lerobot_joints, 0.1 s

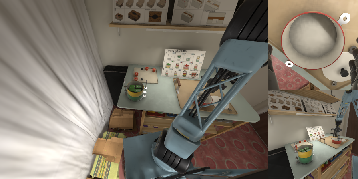R joints 41 22 -19 110 9 50 -2, 387 -496 93, 0 0 -100, 46 -89 0, 152, tips 0 -99 172, 30 96 175, 0 97 175, -30 97 175. Torso joints 472. Base. Camera 18 189 697, 66 -12 -74, -18 -98 0
{"j1.pos": 41.3, "j2.pos": 21.8, "j3.pos": -18.8, "j4.pos": 110.0, "j5.pos": 9.2, "j6.pos": 49.8, "j7.pos": -2.3, "grip.pos": 100, "thumb_x.pos": 0.0, "thumb_y.pos": -98.8, "thumb_z.pos": 172.2, "index_x.pos": 30.3, "index_y.pos": 96.4, "index_z.pos": 174.7, "middle_x.pos": 0.0, "middle_y.pos": 96.7, "middle_z.pos": 174.8, "ring_x.pos": -30.3, "ring_y.pos": 96.9, "ring_z.pos": 174.7, "t1.pos": 472.3, "forward.pos": 0.0, "left.pos": 0.0, "turn_left.pos": 0.0}

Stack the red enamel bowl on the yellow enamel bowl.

{"j1.pos": 41.2, "j2.pos": 22.8, "j3.pos": -18.7, "j4.pos": 111.0, "j5.pos": 9.5, "j6.pos": 47.4, "j7.pos": -2.5, "grip.pos": 100, "thumb_x.pos": 0.0, "thumb_y.pos": -99.1, "thumb_z.pos": 172.1, "index_x.pos": 30.3, "index_y.pos": 96.2, "index_z.pos": 174.6, "middle_x.pos": 0.0, "middle_y.pos": 96.7, "middle_z.pos": 174.8, "ring_x.pos": -30.3, "ring_y.pos": 97.6, "ring_z.pos": 174.1, "t1.pos": 472.3, "forward.pos": 0.1, "left.pos": 0.0, "turn_left.pos": 0.0}
